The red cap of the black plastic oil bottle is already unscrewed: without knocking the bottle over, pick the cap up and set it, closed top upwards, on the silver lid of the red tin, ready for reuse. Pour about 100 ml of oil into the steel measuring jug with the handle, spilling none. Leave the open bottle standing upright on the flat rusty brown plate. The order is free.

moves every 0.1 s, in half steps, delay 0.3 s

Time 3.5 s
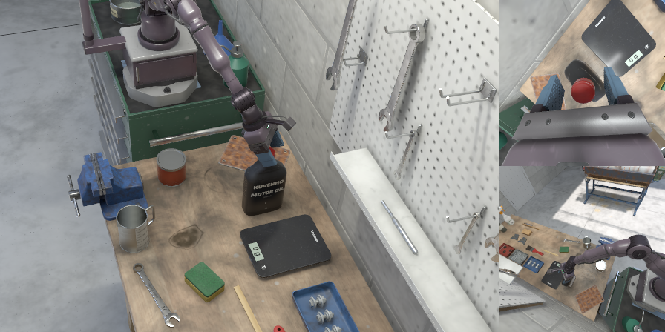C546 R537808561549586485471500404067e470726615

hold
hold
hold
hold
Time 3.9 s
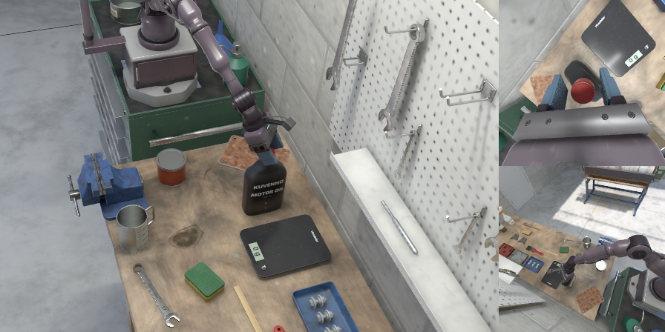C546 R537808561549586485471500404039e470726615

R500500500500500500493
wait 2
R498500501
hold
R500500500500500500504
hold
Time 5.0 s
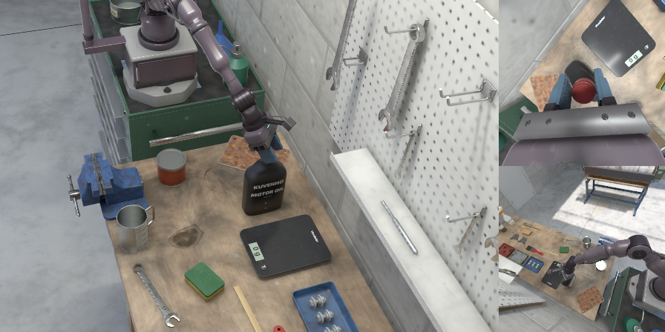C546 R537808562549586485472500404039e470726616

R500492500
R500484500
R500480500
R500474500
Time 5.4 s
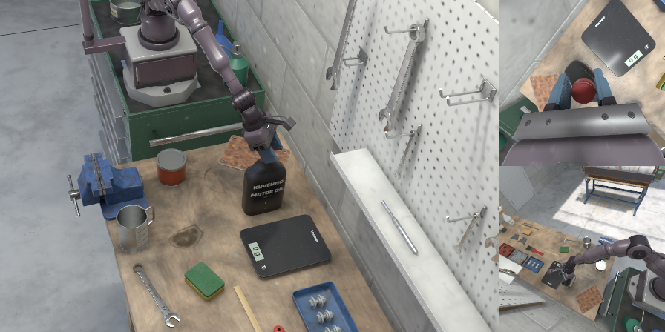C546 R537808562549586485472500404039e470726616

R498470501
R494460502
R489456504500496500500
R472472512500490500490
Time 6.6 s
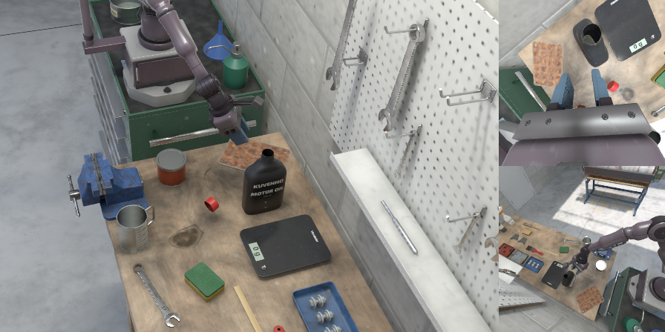C546 R512803572551586499499500400032e448717619

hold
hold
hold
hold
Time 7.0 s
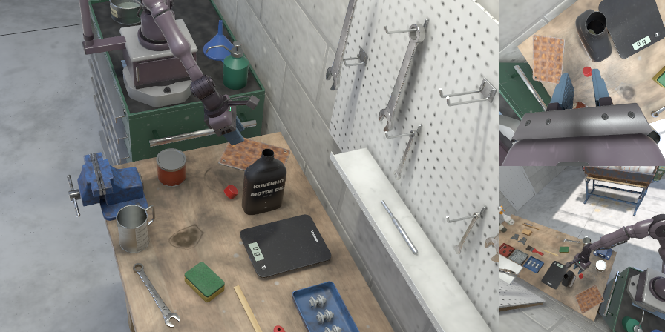C546 R512803572551586499499500400032e447717619

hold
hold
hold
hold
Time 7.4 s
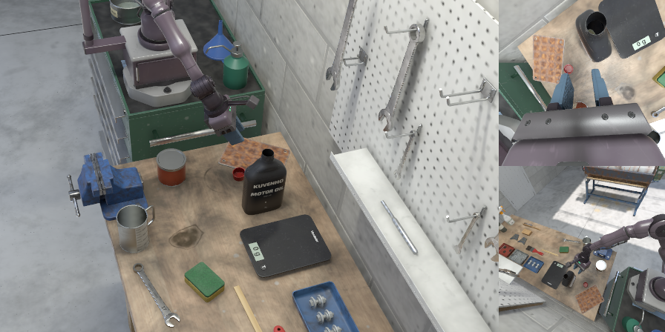C546 R512803572551586499499500400032e448717619

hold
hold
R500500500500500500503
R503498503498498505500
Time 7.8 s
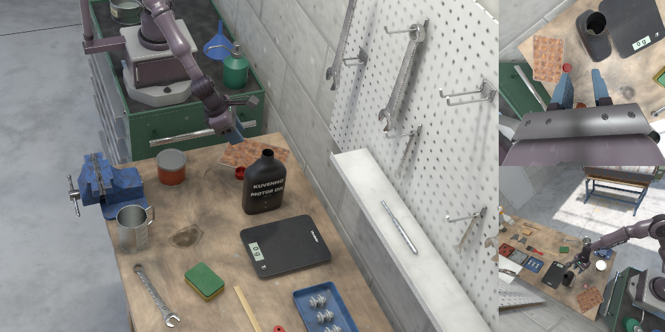C546 R512803572551586499499500400032e448717619

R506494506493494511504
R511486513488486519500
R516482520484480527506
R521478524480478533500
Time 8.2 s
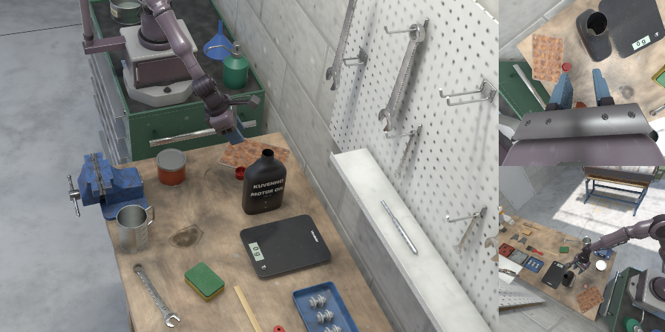C546 R512802573548588499501498400040e450715620

R524476525477476536506
R524476525476474539500
R521482524476474539506
R519494523476474539500
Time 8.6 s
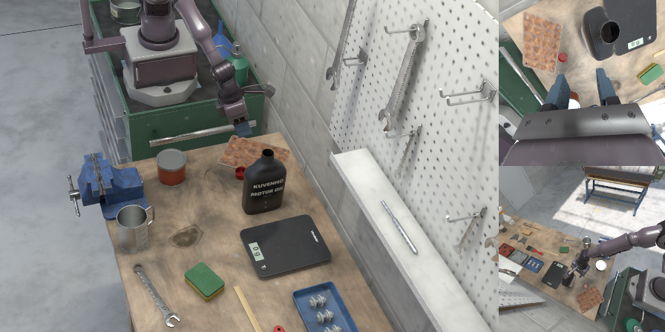C546 R517798578527596491520486403051e462709628

R514510522476472539500
R509528520476472539500
R503546520476472539500
R499564520476472539500
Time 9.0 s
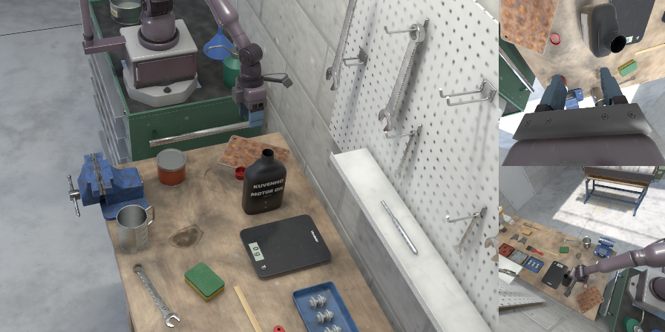C546 R521796583501597476544478413057e474707637

R495580517476474539503
R491594516476474539500
R488604515478472538500
R488612515478472538500
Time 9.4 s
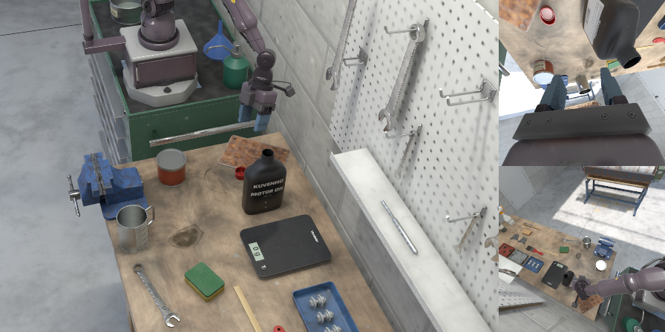C546 R521810587481588457567480429060e489713641

R488610515477472536500
R490596512480474533500
R491580510484480527500
R495556508487486517500
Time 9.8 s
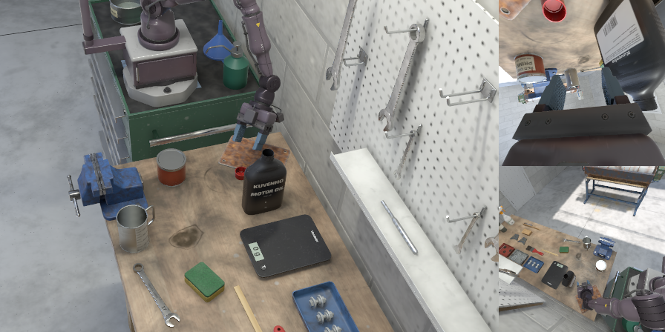C546 R518833590469572437585491447060e509732646

R496534506493492511500
R499516503498496505500
hold
hold
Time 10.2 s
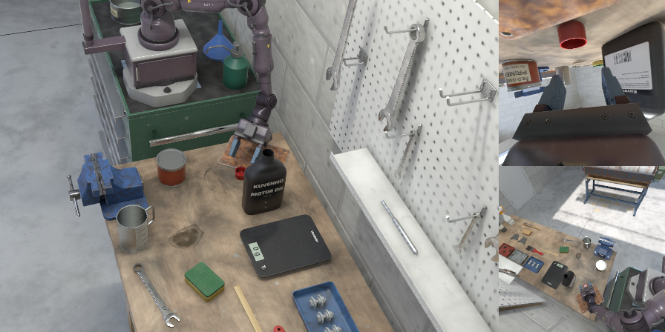C546 R517846592466560427591500458060e517748651

hold
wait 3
R500508500
R500518500
R500528500
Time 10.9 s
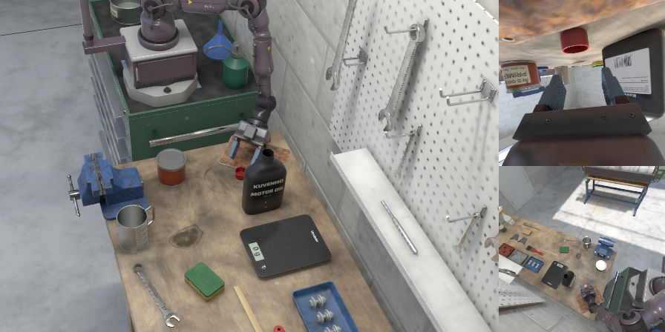C546 R517847592467560427591500458060e518748652

R500534500
R500536500
R500536500
R500530500
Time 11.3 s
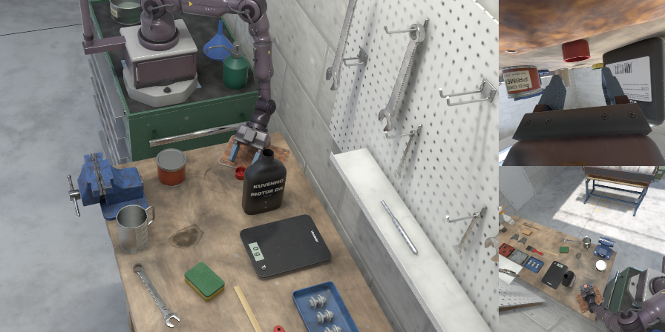C546 R517852592466560427591500458060e519753651

R498522501
R500512500
hold
hold
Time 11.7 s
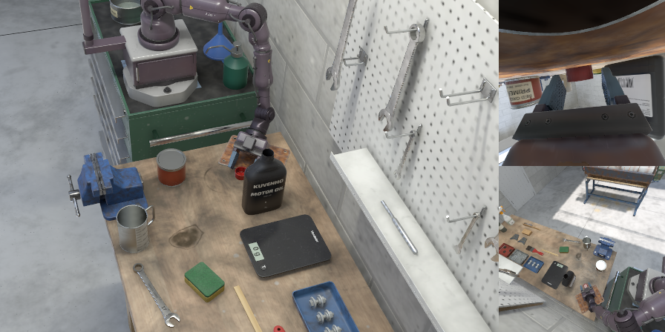C546 R517859592466560427591500458060e519760650

R500498500500500500471
hold
R500500500
hold
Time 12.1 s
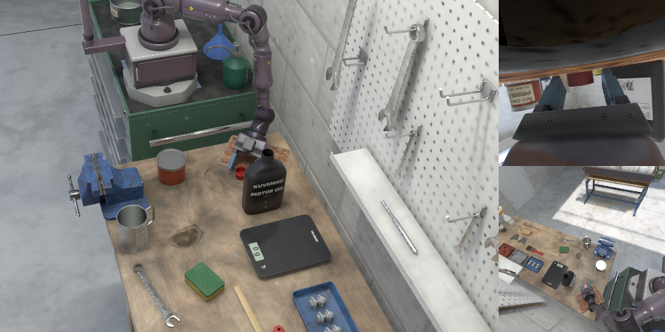C546 R517859592467560427591500458048e519760650

hold
R500500500500500500492
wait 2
R500488500
R500474500
R499462498503502497500
R500458494508504493500
R500472489517506488500
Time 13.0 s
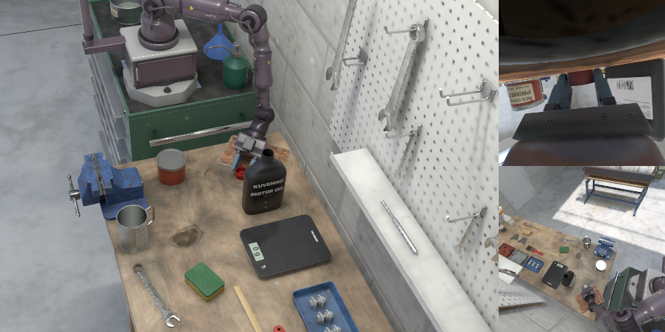C546 R517857592467560427591500458038e519757651

R502494487525508482500
R500508481534510477500
R503514480540512471500
R503516480542514468500
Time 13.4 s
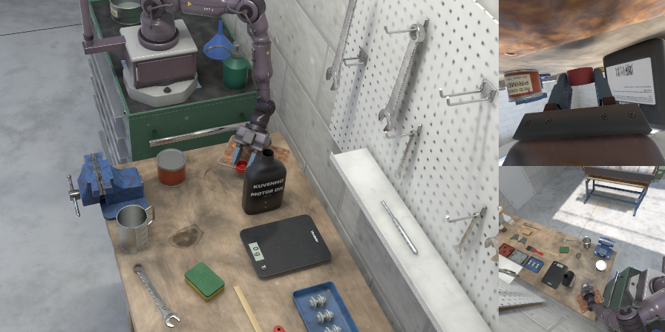C546 R517851590469568434589498455038e515747645

R500514481542512468500
R496510484542512468500
R492508490542510470500
R488506496544508469500
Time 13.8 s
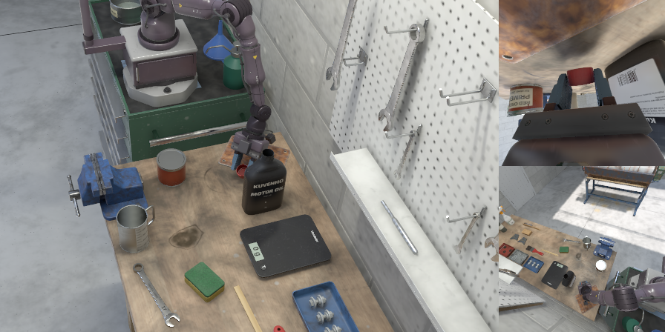C546 R517854586481590460584494446038e500742626

R483504500543508467500
R476498504543508467500
R471496508542508470500
R471494513542506468500
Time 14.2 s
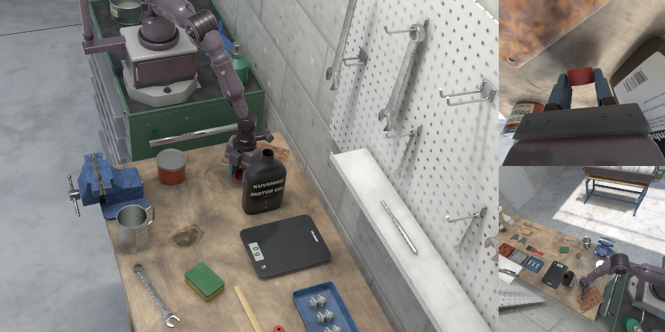C546 R515855584502600492578494437038e474746608

R469492515542504468500
R469492513538504471500
R472494512534504475500
R482506509523502481500
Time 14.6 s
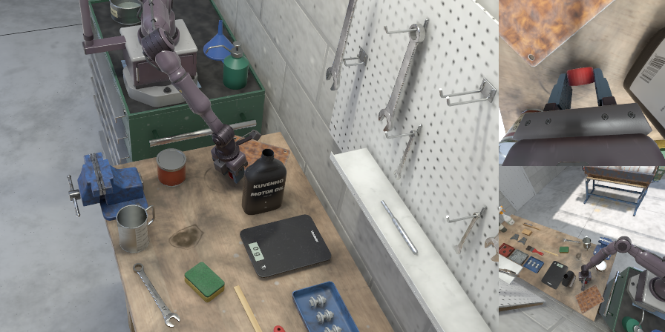C546 R509854587526594522573496432038e447757601

R489518506513500489500
R494524502507500495500
R498524501
R500524500
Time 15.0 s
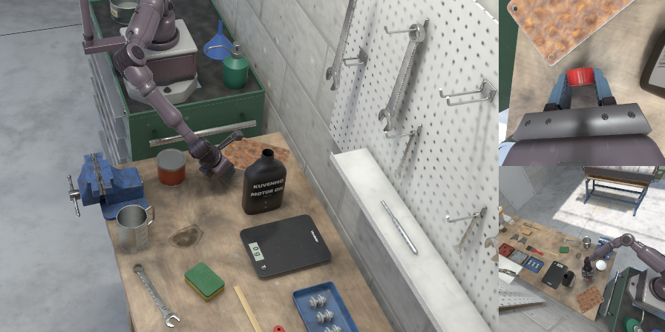C546 R504854589541582541571499430038e436768602

R500520500
hold
R500502500
hold
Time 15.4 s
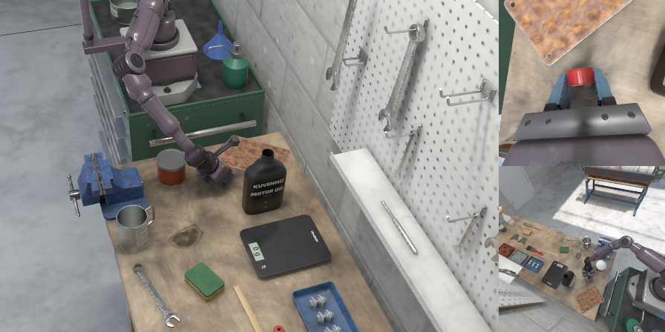C546 R504859589542580542571500430038e437772602

hold
R500500500500500500521
hold
hold
hold
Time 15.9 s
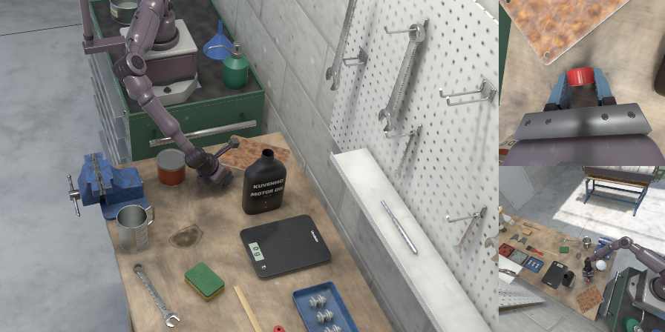C546 R504860589542580542571500430039e437772602

R500494500
R500484500
R502472499499500503500
R505460502494500506500
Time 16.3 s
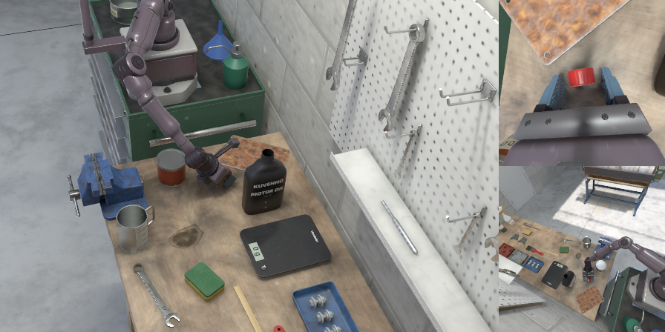C546 R504860589542580542571500430059e437772602

R512462504488500513500
R519476506480500520500
R527486509473500527500
R531486510469500532500
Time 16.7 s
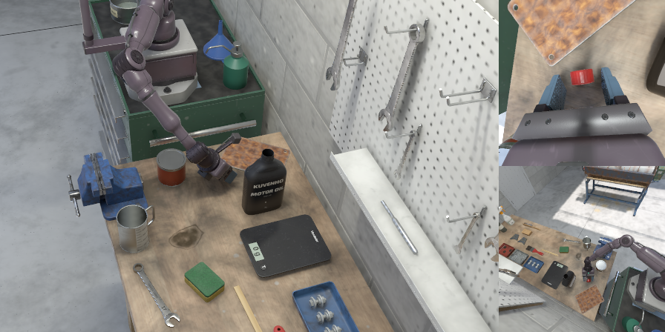C546 R505853589539583539571500429059e438763602

R529486509466500536500
R519490506464500536500
R508494505462500537500
R499498503462500537500
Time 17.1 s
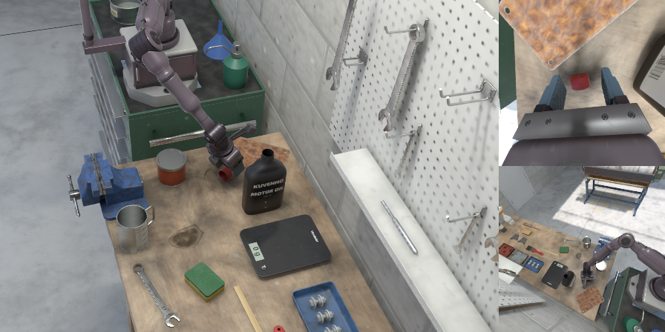C546 R511850591520596521571500429059e458746604

R492502501464500536500e607476559
R485506501464502536500e596494561
R481508500465500534500
R480508499469500531500
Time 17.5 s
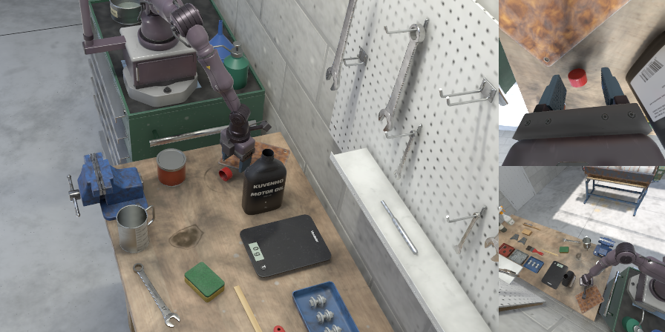C546 R512849592493599493571500430059e483736616

R482506498475500524500
R489504500485500516500
R492502501493500509500
R498500501497500503500
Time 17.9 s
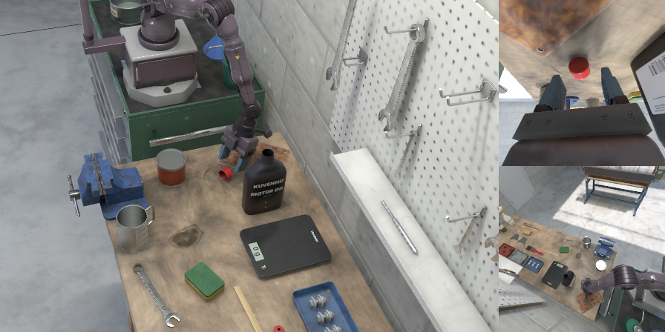C546 R508850592470590470571500429059e499738627

hold
hold
hold
hold
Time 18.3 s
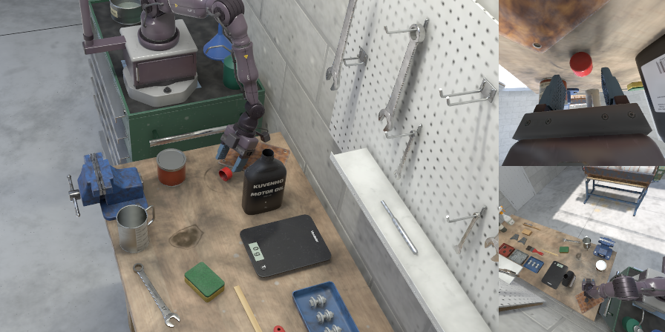C546 R507851592465587465571500429059e501740629

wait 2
R499512498
R499522498
R499532498
R502538499
R502536499
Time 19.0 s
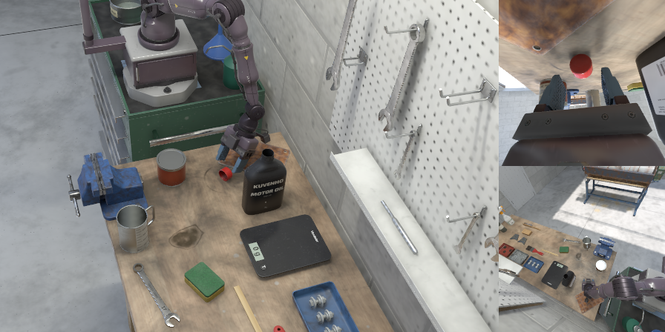C546 R507853592465587465571500429059e502742629

R502526499
R499514498
hold
hold
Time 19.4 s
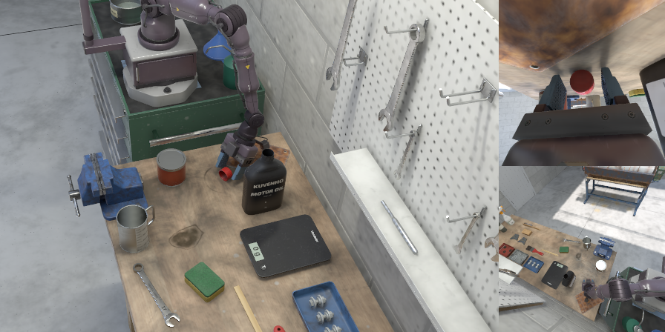C546 R507860591465587465571500429059e504748628

R500498500500498500472
hold
hold
hold
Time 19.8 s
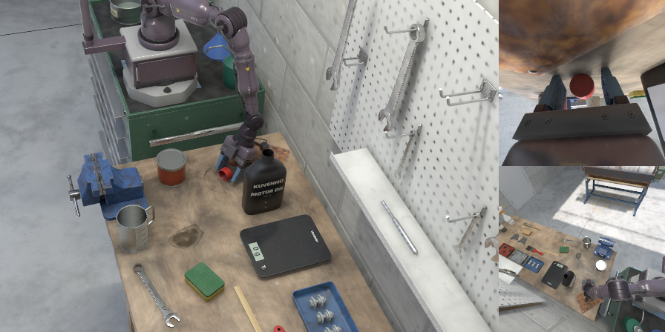C546 R507861591465587465571500430052e504749628

hold
R500500500500502500492
hold
hold
R502488499
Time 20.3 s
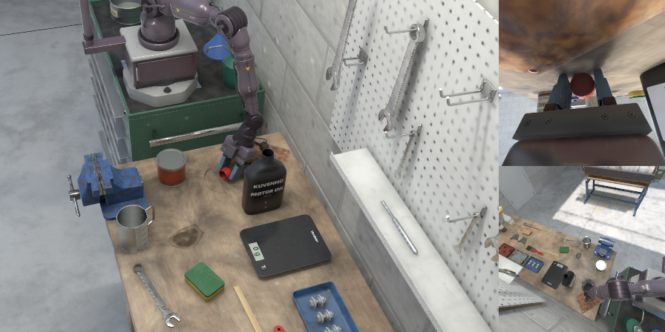C546 R507861591465587465571500430039e504749628

R501472502
R498456505501502496500
R494448513504508488500
R489460521507514478500
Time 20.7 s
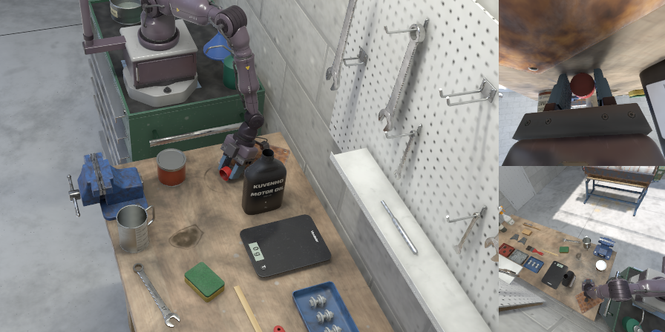C546 R507858591465587465571500429039e503746628

R483476530510520469500
R478484538512524462500
R477484542512528455500
R475484543513530455500
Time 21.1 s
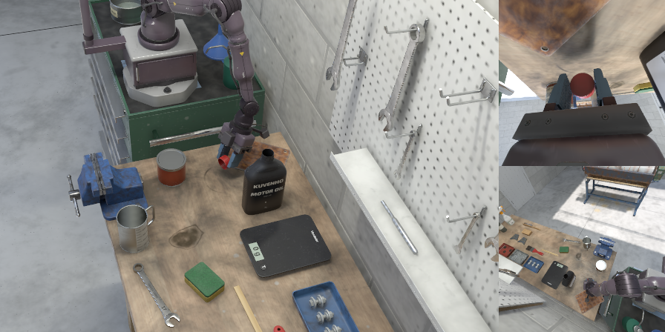C546 R505849596476593472563493423039e497734628

R474484541515528454500
R471482532515526452500
R469480520515524452500
R462478505516522452500
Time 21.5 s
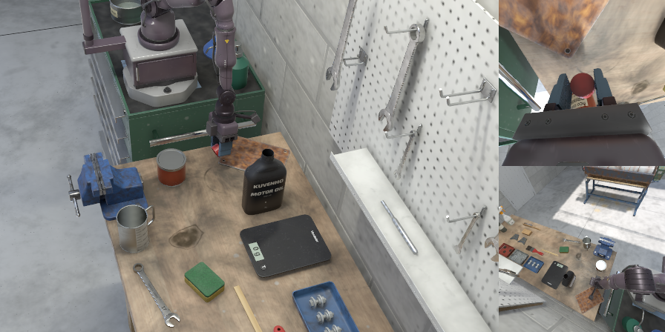C546 R499846605504599483541483410039e494725631

R455476493516520450500
R450474480515518448500
R445472467515516448500
R439470456517516447500e399522451
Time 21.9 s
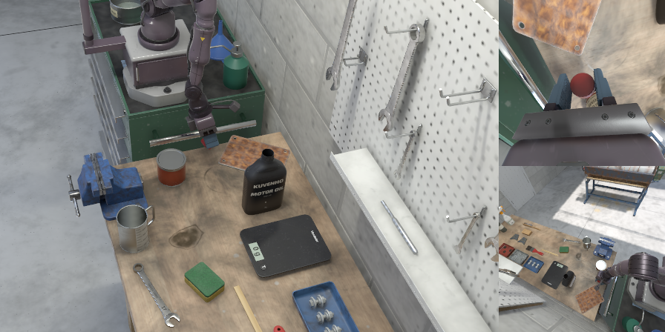C546 R491841607537592491518483403039e480722623

R434468447515514448500
R436470447514512450500
R440474452513510455500
R455486465509508467500
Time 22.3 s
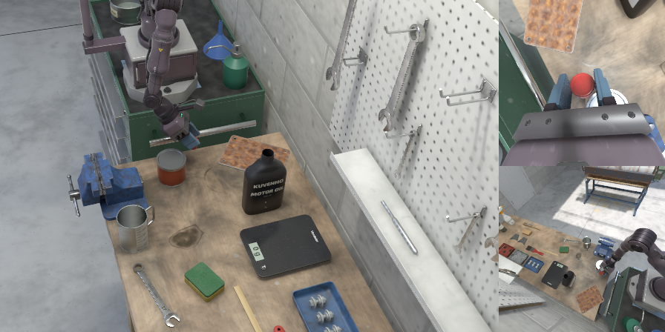C546 R478834598569572494501491400039e458726612

R470500477505504479500
R487514488504502488500
R496524495
R499528498
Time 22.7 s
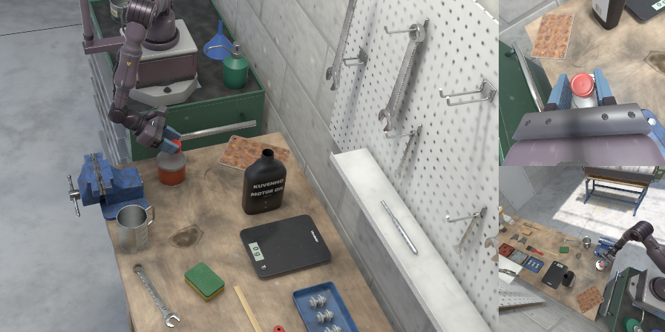C546 R467831590585552495494499400039e444734608

R500526500
R500522500
R500518500
R500512500
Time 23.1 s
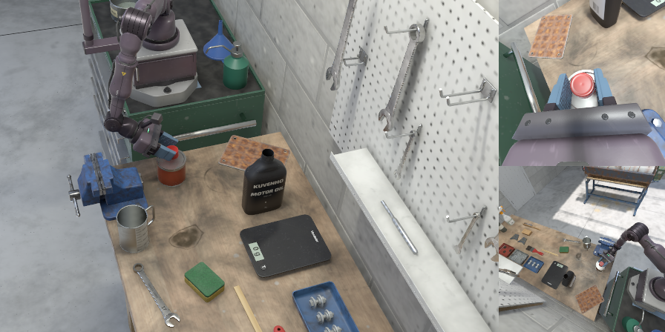C546 R467836589586550495494500400039e443740606

R500504500
hold
hold
R500500500500500500523
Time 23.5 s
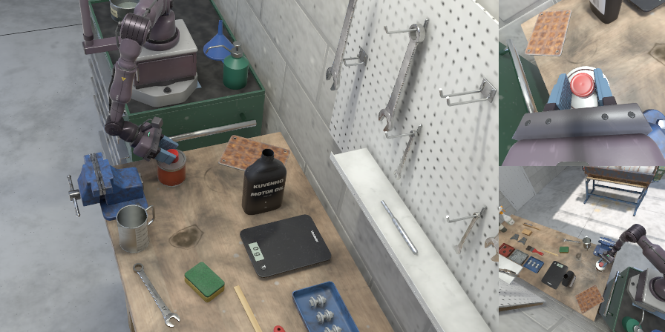C546 R467839589586550495494500400039e442743605

hold
hold
hold
R500498500
R500488500
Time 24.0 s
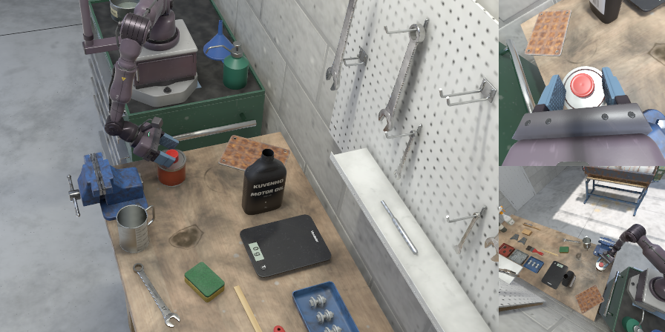C546 R467839589586550495494500400062e442743605

R500474500500500500504
R502456495
R508446487500498500508
R523456470500492500500
R536476453501488497510
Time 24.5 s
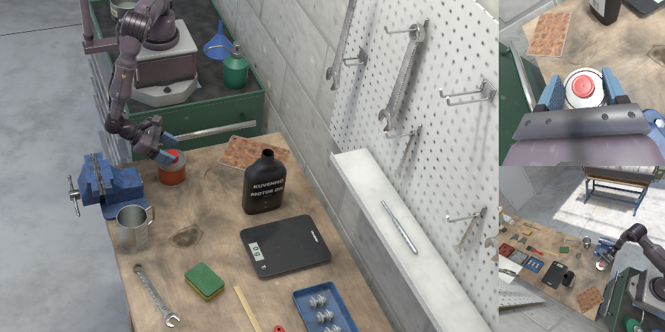C546 R467835589586550495494500400066e443738606

R555492433501484496500
R566502419501480496510
R581502418499478498500
R594500426499476496497
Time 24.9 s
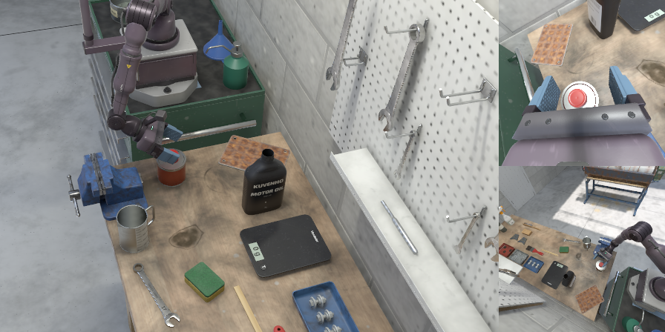C546 R472827581587550501500501400083e448736607

R605494439501476496500
R608490452501478496500
R598488467499480496500
R584488478499484498500
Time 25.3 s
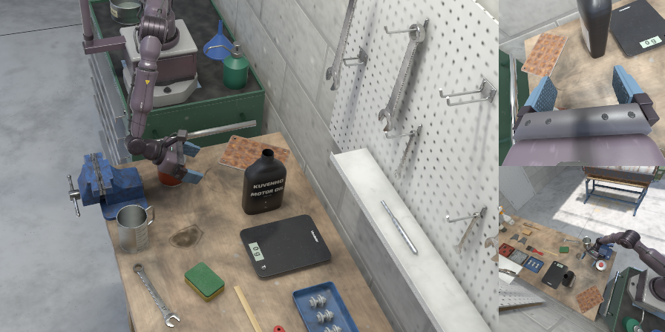C546 R491827564587547516518500402090e457748604

R561490486499490498500
R537494491499494498497
R516498496
hold
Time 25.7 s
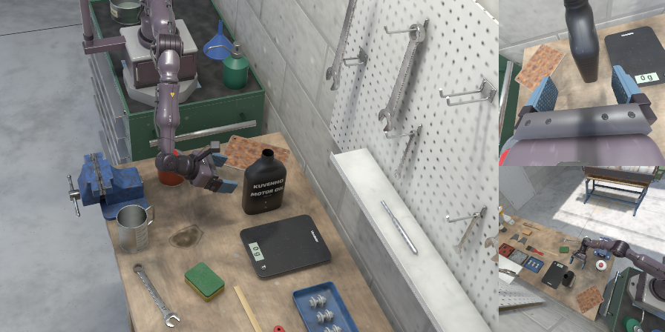C546 R511825557584546528532500405090e465757603

hold
hold
hold
hold
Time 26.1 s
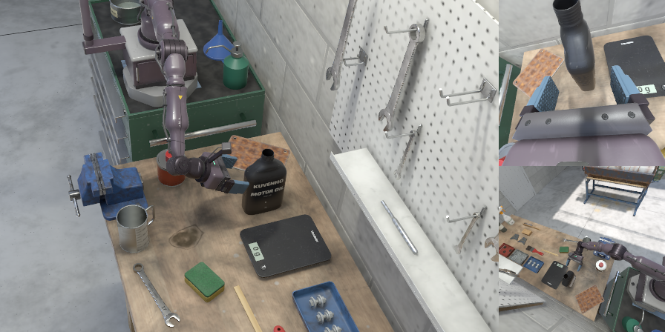C546 R514824557584545530534500406087e466759603

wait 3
R510506503
R522512507
R537520514
R547526517500500500495
R549526518
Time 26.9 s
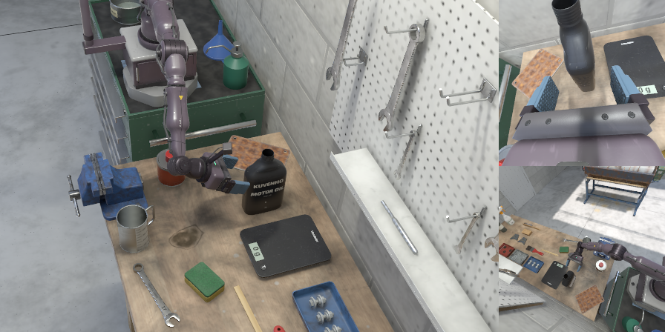C546 R516825557584545530534500406087e467759604

R546524515
R536520512
R527514509
R515508505
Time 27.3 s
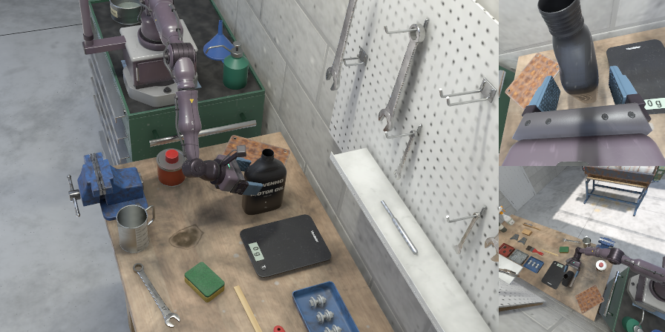C546 R526831561584545530534500406082e472763605

R504502501500500500497
hold
R500500500500500500470
R500500500
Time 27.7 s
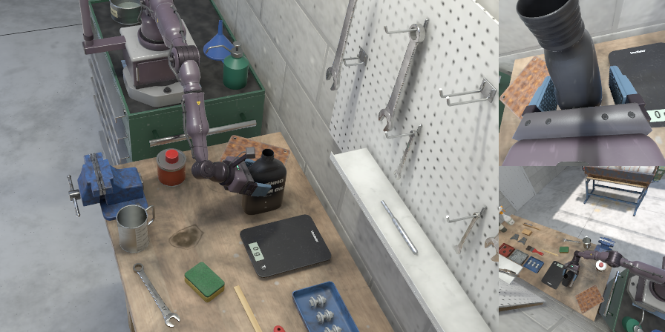C546 R530833562584545530534500406079e474765605

hold
hold
hold
hold
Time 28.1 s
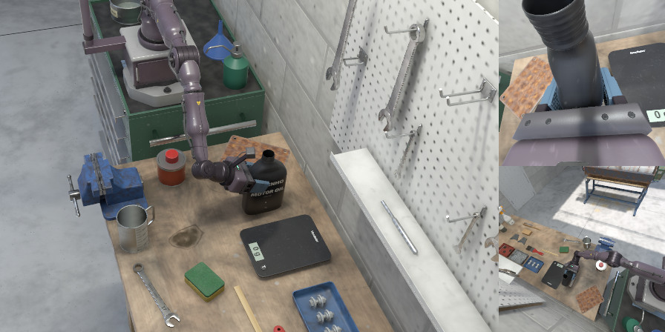C546 R530833562584545530534500406056e474765605

R500500500500500500490
hold
hold
hold
